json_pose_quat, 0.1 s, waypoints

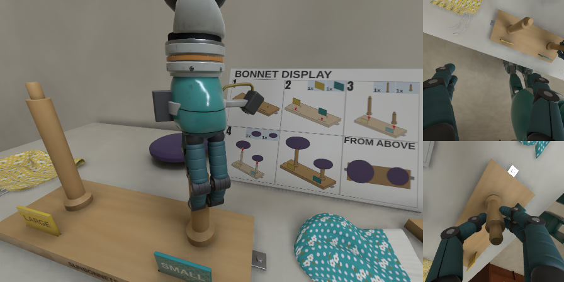R 388 19 112, -3 1 -100, -93 -36 2, 19, tips 0 -18 145, 12 18 147, -12 17 146. L 351 344 353, 0 0 -100, 1 -100 0, 126, tips 0 75 145, 12 -74 147, -12 -74 147. Base. Head 0 23. Camera 200 0 265, 92 0 -40, 0 -100 0
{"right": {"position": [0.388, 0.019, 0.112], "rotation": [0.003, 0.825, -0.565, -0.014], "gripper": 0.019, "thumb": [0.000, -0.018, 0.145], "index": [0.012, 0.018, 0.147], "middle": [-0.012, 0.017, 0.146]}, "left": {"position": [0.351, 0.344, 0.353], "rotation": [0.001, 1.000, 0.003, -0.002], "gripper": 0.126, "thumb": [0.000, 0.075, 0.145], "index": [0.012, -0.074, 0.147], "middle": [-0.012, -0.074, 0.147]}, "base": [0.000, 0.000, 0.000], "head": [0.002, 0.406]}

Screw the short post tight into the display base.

{"right": {"position": [0.388, 0.017, 0.112], "rotation": [0.008, 0.595, -0.804, -0.010], "gripper": 0.004, "thumb": [0.000, 0.000, 0.137], "index": [0.012, 0.002, 0.141], "middle": [-0.012, 0.005, 0.142]}, "left": {"position": [0.350, 0.344, 0.353], "rotation": [0.000, 1.000, 0.000, 0.000]}, "head": [0.015, 0.402]}
